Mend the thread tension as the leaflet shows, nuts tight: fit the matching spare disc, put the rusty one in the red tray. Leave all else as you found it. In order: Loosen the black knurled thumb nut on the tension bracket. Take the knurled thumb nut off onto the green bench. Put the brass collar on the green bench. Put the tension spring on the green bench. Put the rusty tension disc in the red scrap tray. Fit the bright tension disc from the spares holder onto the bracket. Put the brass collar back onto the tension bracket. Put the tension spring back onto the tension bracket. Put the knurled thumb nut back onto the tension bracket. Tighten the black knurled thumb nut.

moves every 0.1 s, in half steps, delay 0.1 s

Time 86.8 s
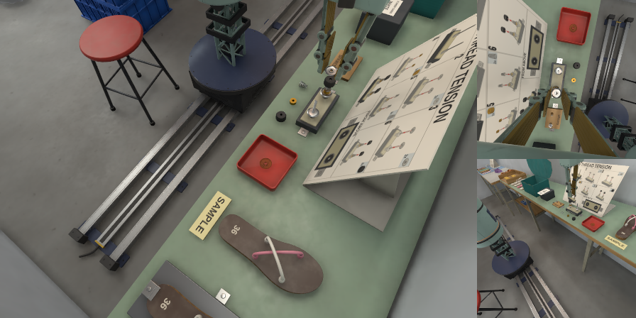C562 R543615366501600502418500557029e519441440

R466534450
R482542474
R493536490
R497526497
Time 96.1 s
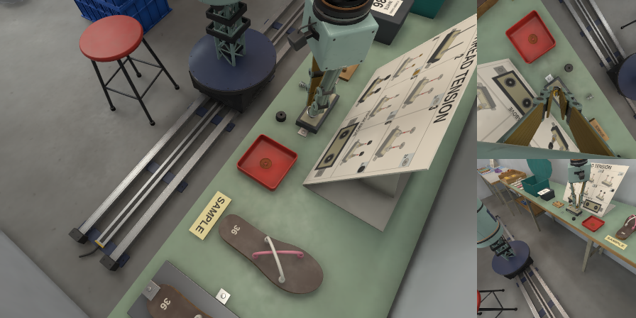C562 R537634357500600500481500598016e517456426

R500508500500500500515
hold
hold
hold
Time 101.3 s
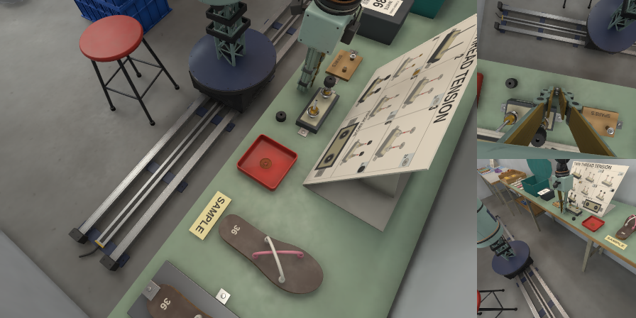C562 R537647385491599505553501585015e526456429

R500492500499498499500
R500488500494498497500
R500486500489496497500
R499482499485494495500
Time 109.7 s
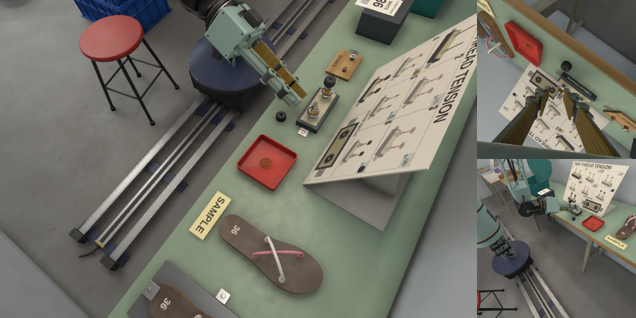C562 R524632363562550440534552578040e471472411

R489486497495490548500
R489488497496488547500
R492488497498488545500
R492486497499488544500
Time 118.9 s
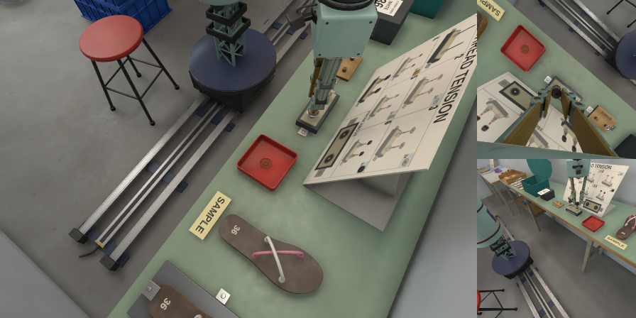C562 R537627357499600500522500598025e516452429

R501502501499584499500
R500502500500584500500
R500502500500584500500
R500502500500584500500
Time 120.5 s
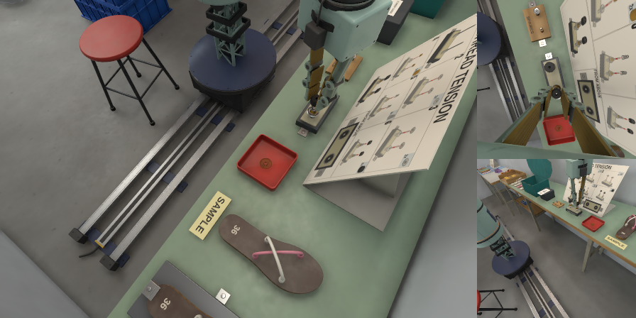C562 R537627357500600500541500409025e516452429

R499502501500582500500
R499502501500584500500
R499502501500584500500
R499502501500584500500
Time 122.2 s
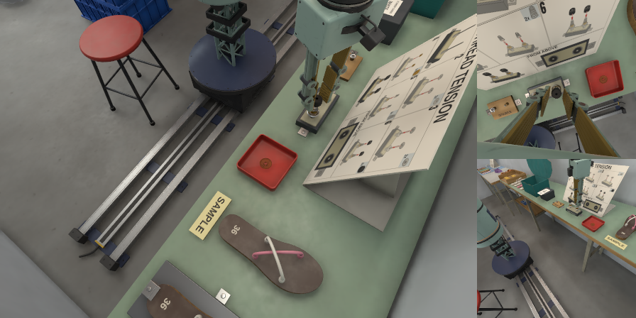C562 R537627357500600500416500446037e515452429

R500500500500416500500
R500500500500416500500
R500500500500416500500
R500500500500416500500
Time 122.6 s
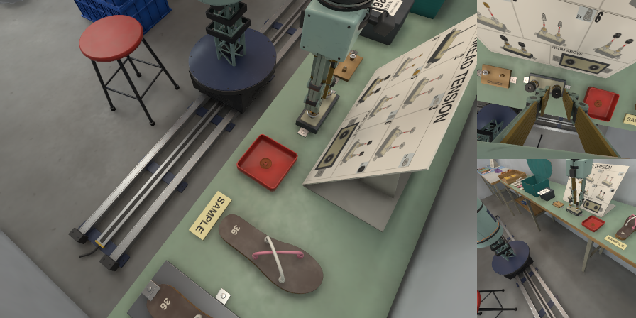C562 R537627357500600500463500407037e515452429

R500500500500418500500
R500500500500418500500
R500500500500418500500
R500500500500418500500
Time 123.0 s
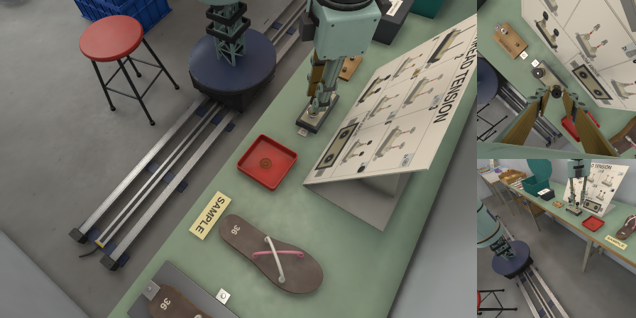C562 R537627357500600500524500403037e516452429

R500498500500416500500
R500500500500416500500
R500500500500418500500
R500500500500418500500
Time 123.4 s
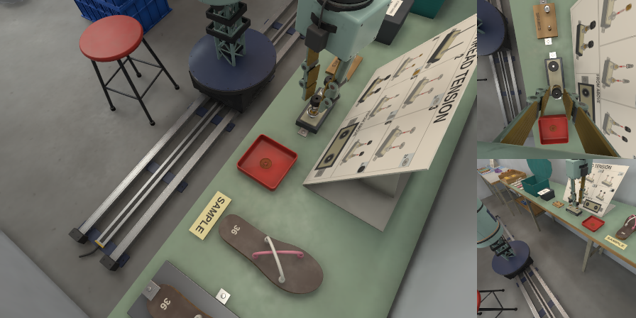C562 R537627357500600500571500429037e516452429

R500500500500416500500
R500500500500416500500
R500500500500418500500
R500500500500418500500
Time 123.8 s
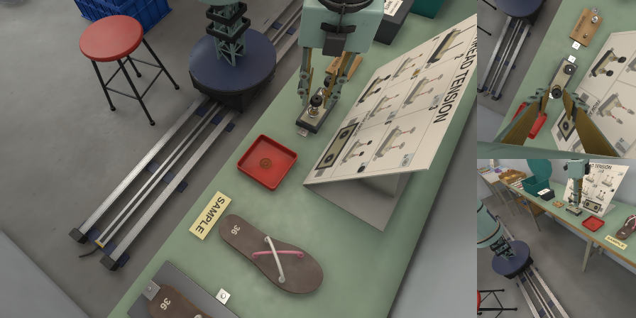C562 R537627357500600500600500491037e515452429

R500500500500418500500
R500500500500416500500
R500500500500416500500
R500500500500418500500
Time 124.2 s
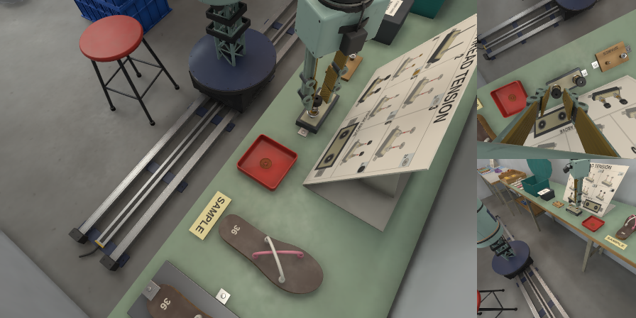C562 R537627357500600500586500551037e515452429

R500500500500418500500
R500500500500418500500
R500500500500416500500
R500500500500418500500
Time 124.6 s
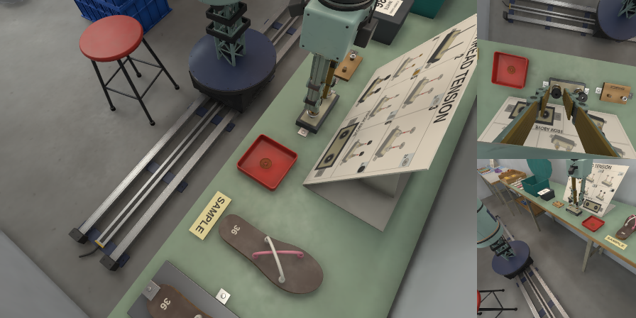C562 R537627357500600500548500588037e515452429

R500500500500418500500
R500500500500418500500
R500500500500416500500
R500500500500416500500
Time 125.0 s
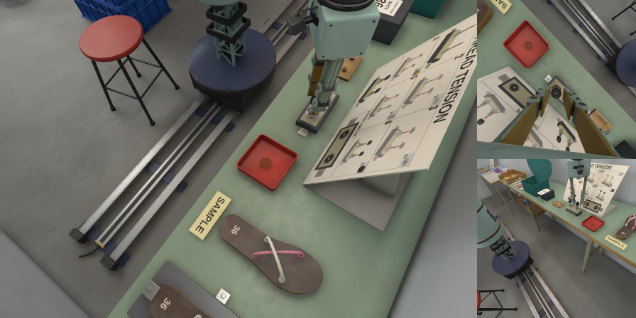C562 R537627357500600500480500598037e516452429

R500500500500418500500
R500500500500426500478
R500500500499454499500
hold
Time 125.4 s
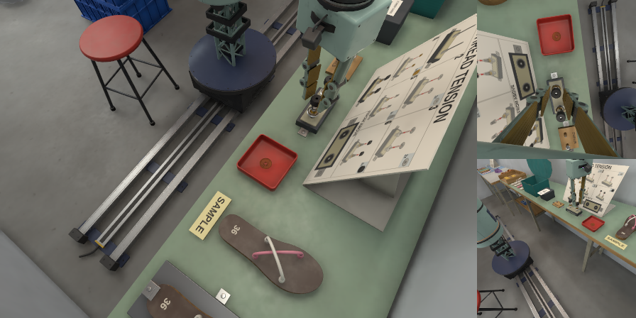C562 R537627357500600500435500576028e516452429

hold
hold
hold
R500498500500508500500
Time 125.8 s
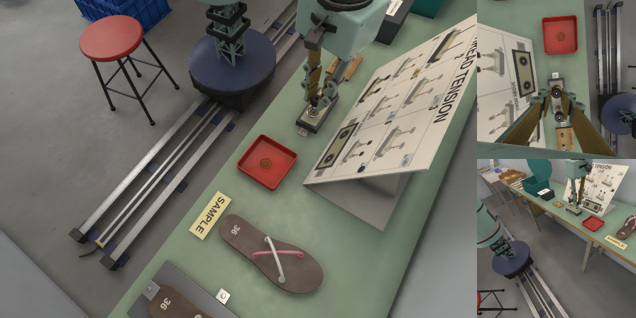C562 R537627357500600500435500576026e515452429

R500498500500538500500
R500498500500568500500
R500498500500582500500
R500498500500584500500
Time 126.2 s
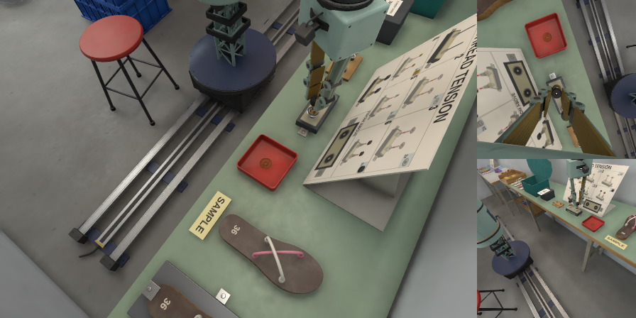C562 R537627357500600500464500593026e516452429

R499498501500582500500
R499498501500582500500
R499498501500582500500
R499498501500584500500
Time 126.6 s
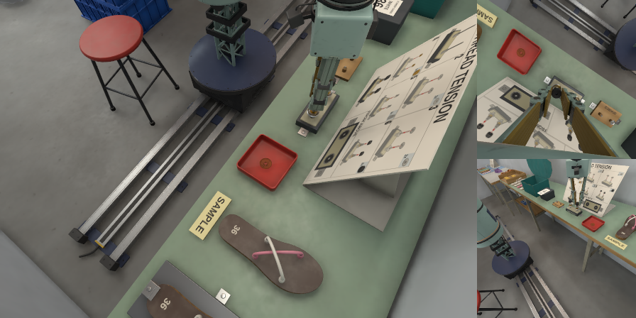C562 R537627357500600500532500595026e516452429

R499498501500584500500
R499498501500584500500
R499498501500582500500
R499498501500582500500
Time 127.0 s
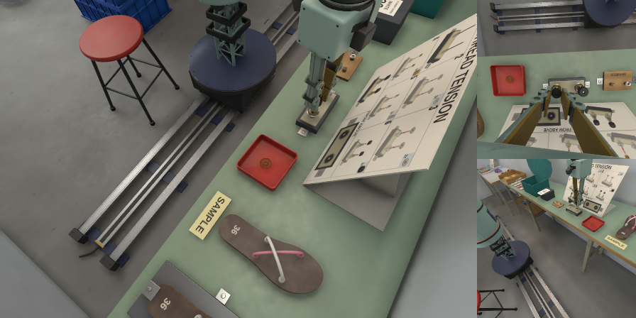C562 R537627357500600500581500558026e516452429

R499498501500582500500
R499500501500584500500
R499498501500584500500
R499498501500582500500
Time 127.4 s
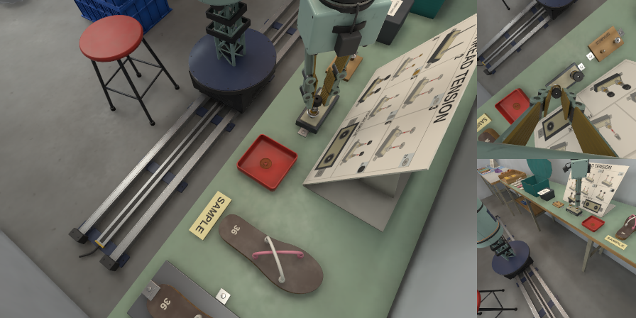C562 R537627357500600500600500500026e516452429

R499498501500582500500
R499498501500582500500
R500498503500582500500
R500498503500584500500
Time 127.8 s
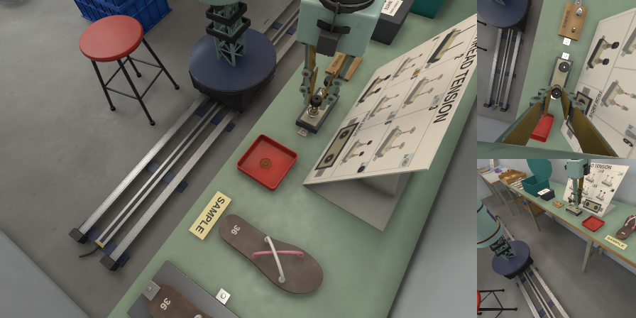C562 R537627357500600500586500449026e516452429

R499498501499584499500
R499498501500584497500
R500500500499582499500
R501498501500582500500
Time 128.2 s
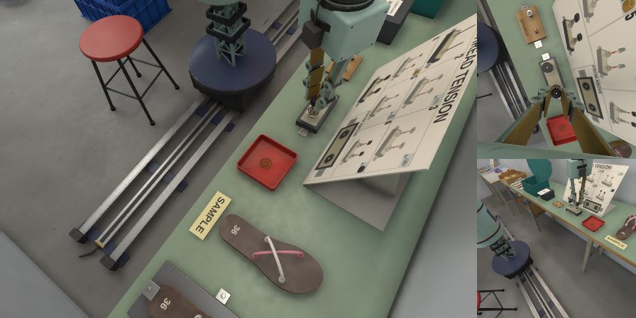C562 R537627357500600500540500408026e516452429

R501498501500582500500
R500498500499584499500
R500498500499584499500
R500498500500582500500
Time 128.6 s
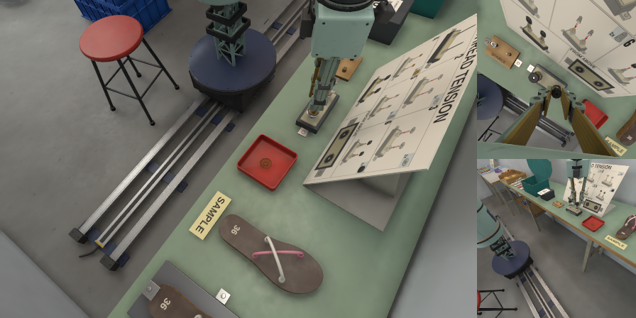C562 R537627357500600500479500402026e516452429

R500498500500582500500
R500498500500584500500
R500500500500584500500
R500498500500572500511
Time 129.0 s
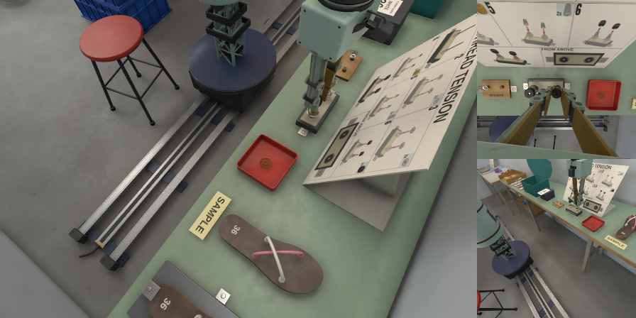C562 R537627357500600500426500432026e516452429

R500498500500542500500
hold
hold
hold
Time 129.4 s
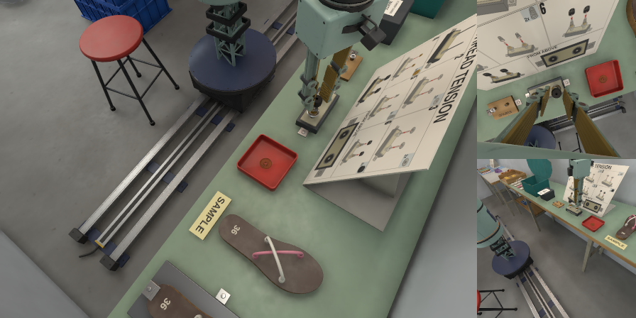C562 R537627357500600500411500454037e516452429

R500502500500500500500
hold
hold
hold
R500500500500466500500
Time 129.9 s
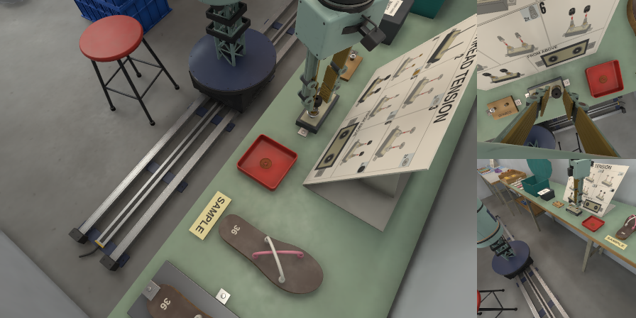C562 R537627357500600500411500454037e516452429

R500500500500430500500
R500500500500416500500
R500500500500416500500
R500500500500416500500
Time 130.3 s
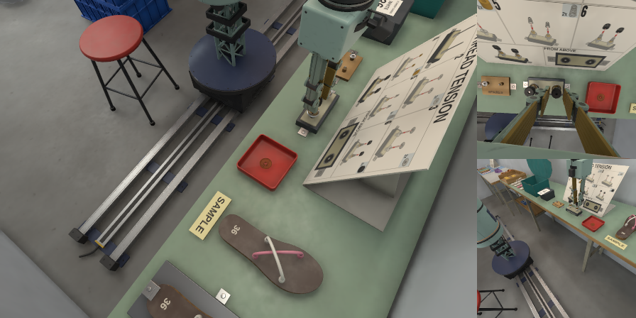C562 R537627357500600500449500414037e516452429

R500500500500418500500
R500500500500418500500
R500500500500416500500
R500498500500416500500
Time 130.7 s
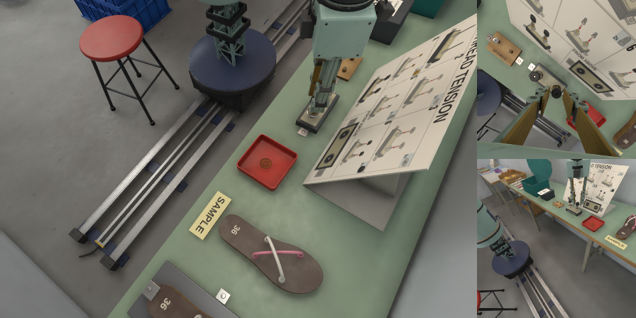C562 R537627357500600500509500400037e516452429

R500500500500418500500
R500500500500418500500
R500500500500418500500
R500500500500416500500
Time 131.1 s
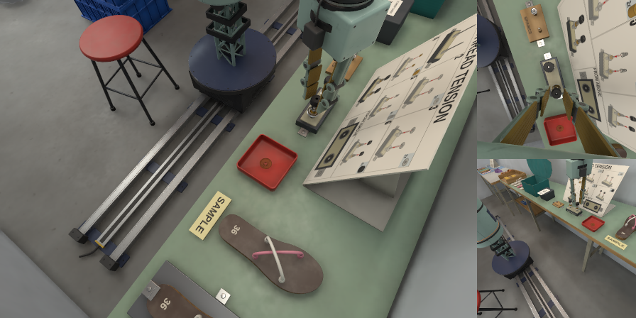C562 R537627357500600500559500419037e516452429

R499500501500416500500
R500500500500418500500
R500500500500418500500
R500500500500416500500
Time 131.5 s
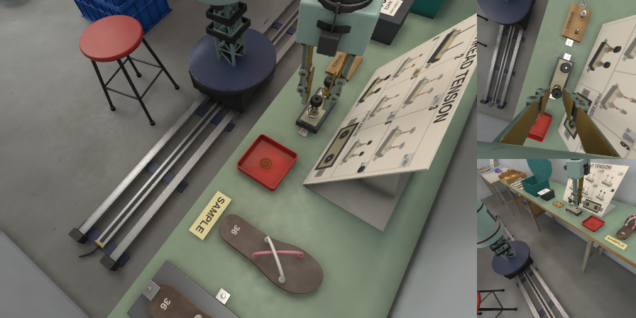C562 R537627357500600500597500476037e515452429

R500500500501416501500
R500498500500418500500
R500500500500418500500
R499500501500418500500
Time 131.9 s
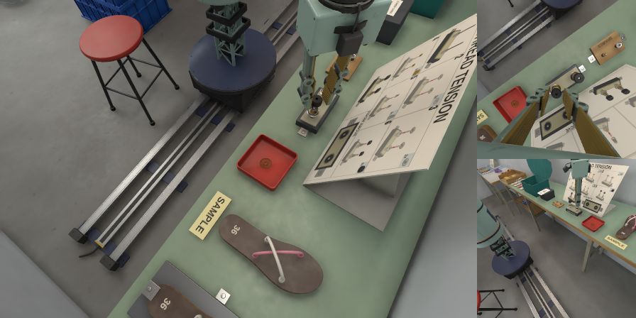C562 R537627357500600500596500529037e516452429

R500500500500418500500
R500500500500416500500
R500500500500416500500
R501502499500418500500
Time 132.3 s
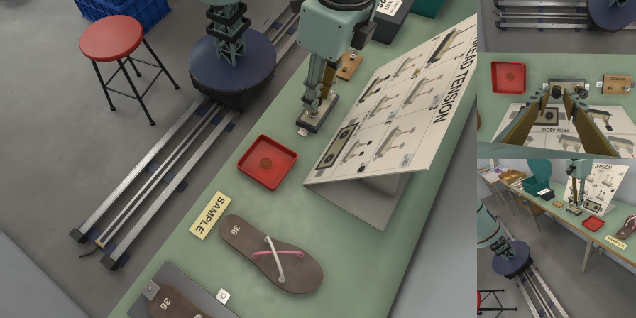C562 R537627357500600500561500580037e515452429

R500500500500418500500
R500500500500418500500
R500500500500418500500
R500500500500418500500
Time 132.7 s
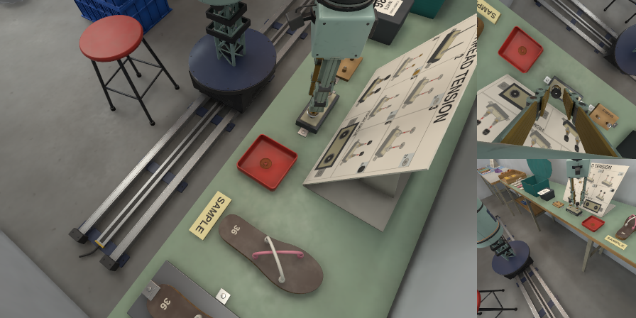C562 R537627357500600500496500600037e516452429

R500500500500416500500
R500500500500416500500
R500500500500426500477
R500500500499456499500
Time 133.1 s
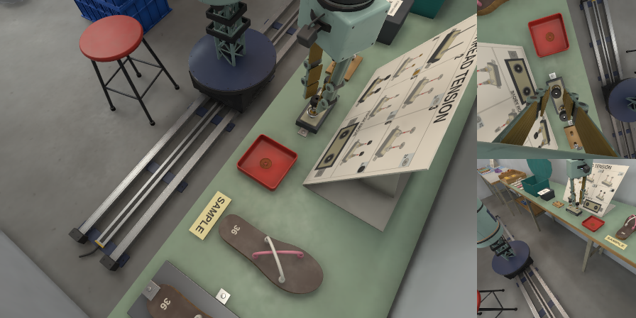C562 R537627357500600500440500580037e516452429

R500500500499484499500
R500500500
hold
hold
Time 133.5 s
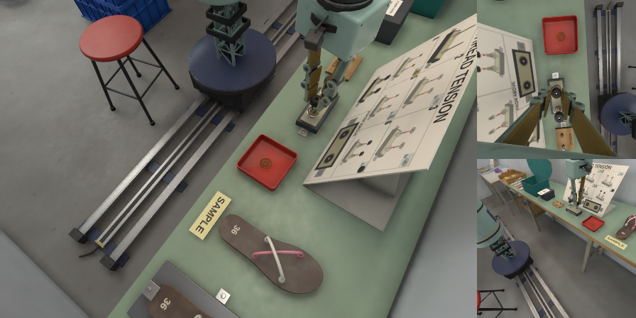C562 R537627357500600500435500576026e515452429

R500500500500510500500
R500500500500538500500
R500500500500568500500
R500500500500582500500
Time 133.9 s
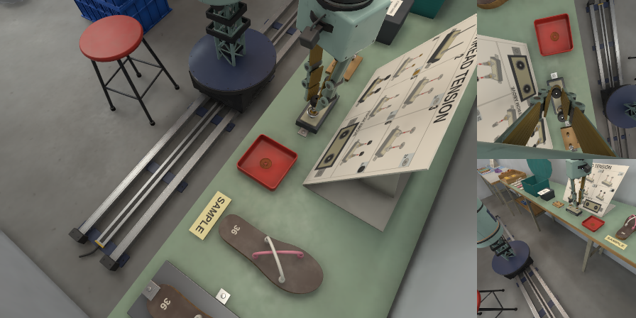C562 R537627357500600500450500587026e516452429

R500500500500584500500
R500500500500582500500
R500500500500582500500
R500500500500584500500
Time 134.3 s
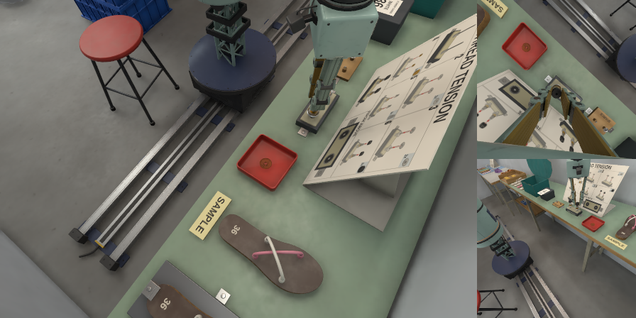C562 R537627357500600500510500600026e516452429

R500500500500584500500
R499500501500582500500
R499500501500582500500
R499500501500584500500
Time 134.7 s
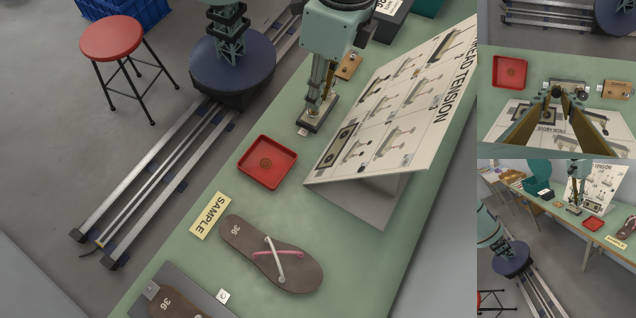C562 R537627357500600500571501570026e516452429

R499500501500584500500
R499500501500582500500
R499500501500582500500
R499500501500582500500
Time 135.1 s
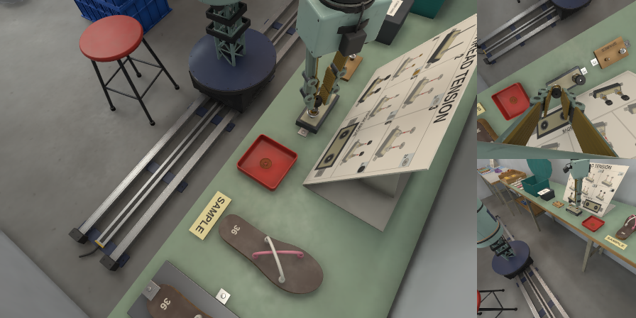C562 R537627357500600500597500523026e516452429

R499500501500582500500
R499500501500584500500
R499500501500584500500
R499500501499582499500
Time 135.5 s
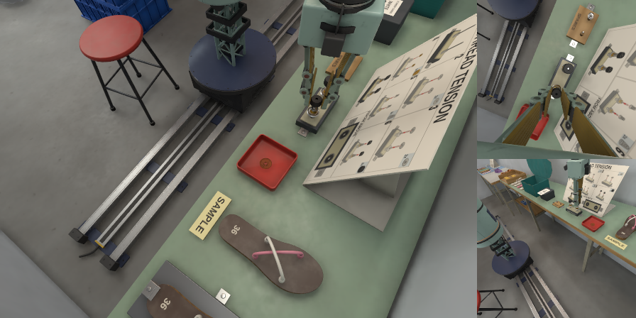C562 R537627357499600500590500456026e516452429

R499500501499584499500
R500500500500584500500
R500500500500582500500
R500500500499582499500
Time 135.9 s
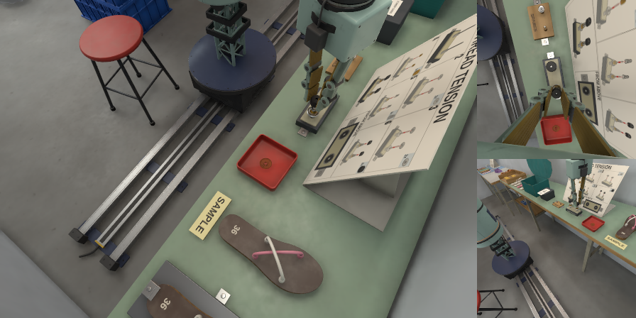C562 R537627357500600500547500412026e516452429

R500500500500582500500
R500500500500584500500
R500500500499584499500
R500500500499584499500
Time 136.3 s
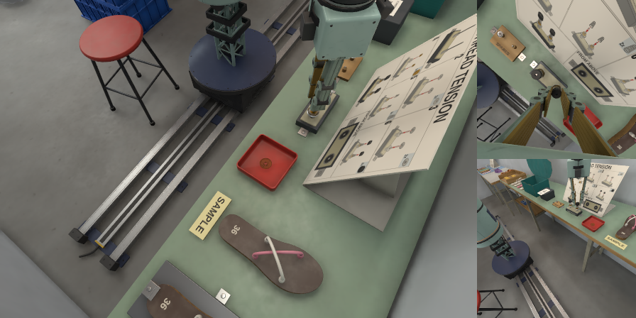C562 R537627357500600500487500401026e516452429

R500500500500582500500
R500500500500582500500
R500500500500582500500
R500500500499584499500
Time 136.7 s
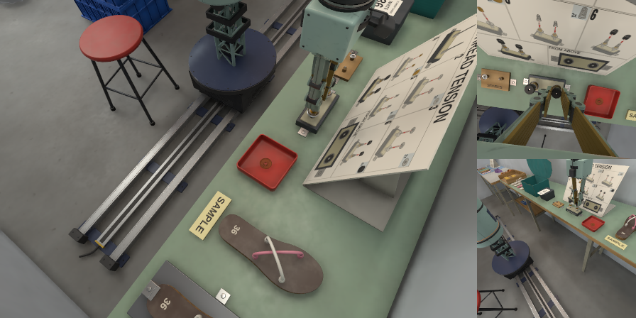C562 R537627357500600500438500422026e516452429

R500500500500574500511
R500500500500542500500
R500500500500512500500
hold
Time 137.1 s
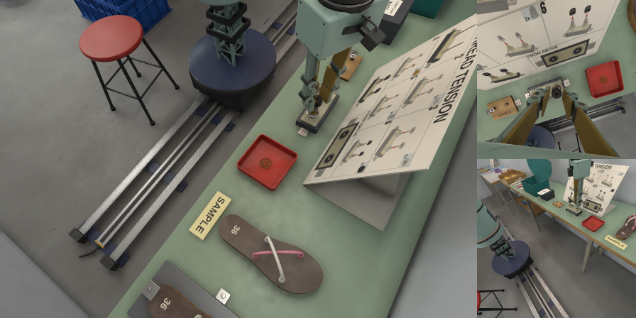C562 R537628357500600500411500454037e516452429

hold
hold
R500500500500466500500
R500500500500432500500
R500500500500416500500
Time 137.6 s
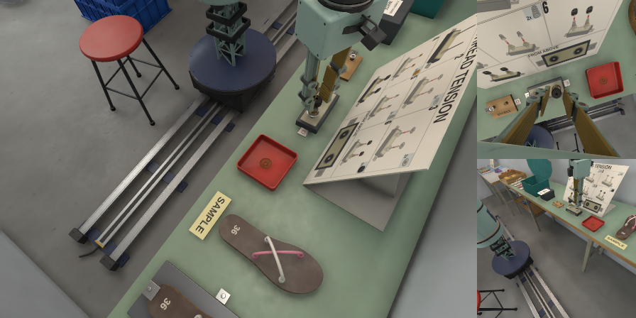C562 R537627357500600500416500446037e516452429

R500500500500416500500
R500500500500416500500
R500500500500418500500
R500500500500418500500
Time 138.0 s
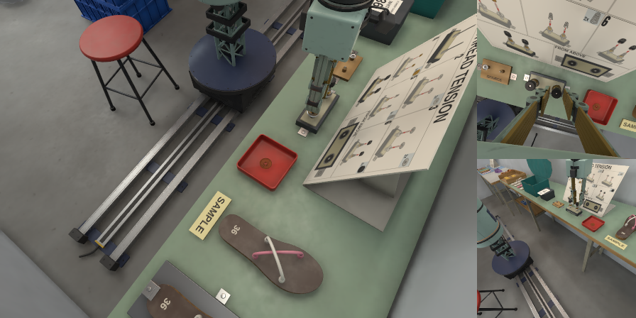C562 R537627357500600500470500404037e516452429

R500500500500416500500
R500500500500416500500
R500500500500416500500
R500500500500418500500
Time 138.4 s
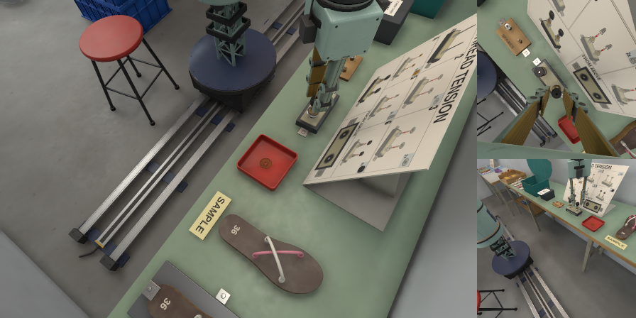C562 R537627357500600500531500405037e516452429

R500500500500418500500
R500500500500418500500
R500500500500416500500
R500500500500418500500
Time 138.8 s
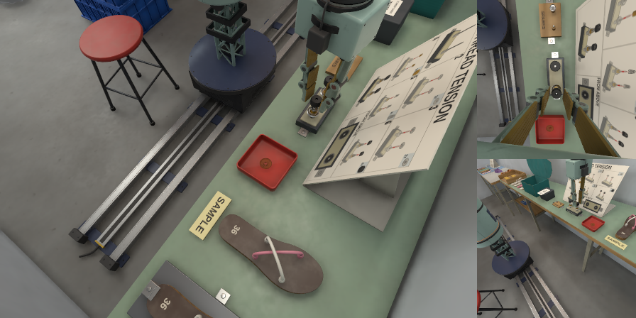C562 R537627357500600500580500441037e516452429

R500500500500418500500
R500500500499416501500
R500500500499416501500
R500500500500418500500
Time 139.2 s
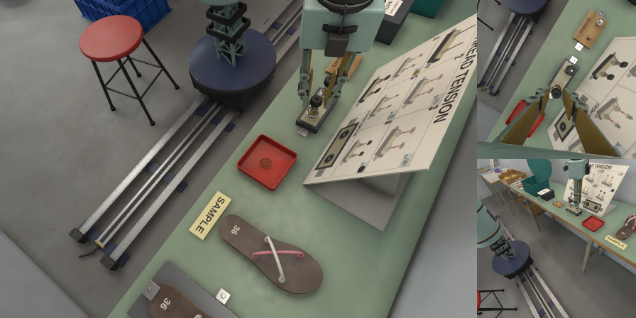C562 R537628357500600499600500499037e516452429

R500500500501418501500
R500500500501418501500
R501500501500418500500
R500500500500416500500
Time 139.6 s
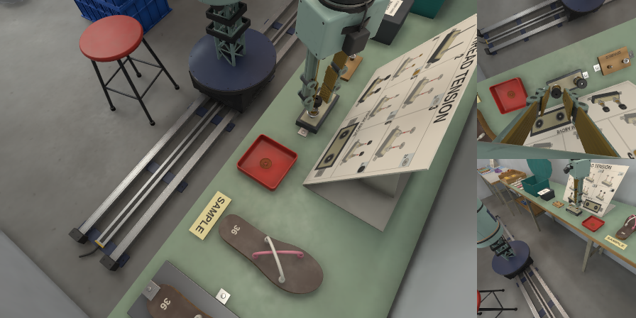C562 R537627357500600500582500557037e516452429

R500500500500416500500
R500500500500418500500
R499500501500418500500
R500500500500418500500
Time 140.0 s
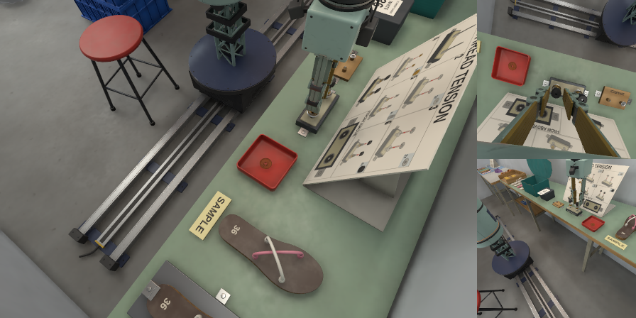C562 R537628357500600500541500591037e516452429

R500500500500416500500
R500500500500416500500
R500500500500418500500
R500500500500418500500
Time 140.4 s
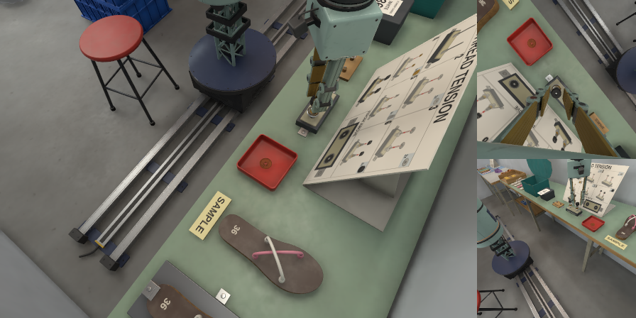C562 R537627357500600500473500596037e516452429

R500500500500426500478
R500500500500454500500
hold
hold
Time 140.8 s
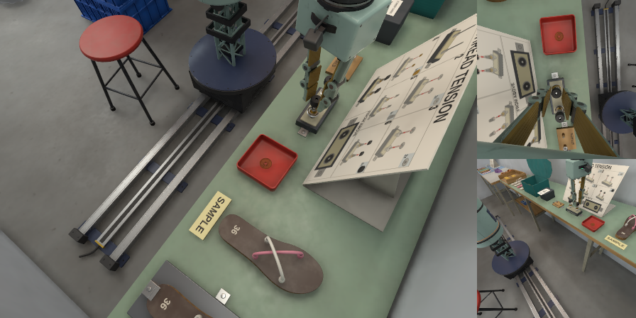C562 R537627357500600500434500575026e516452429

hold
hold
R500500500500508500500
R500500500500538500500
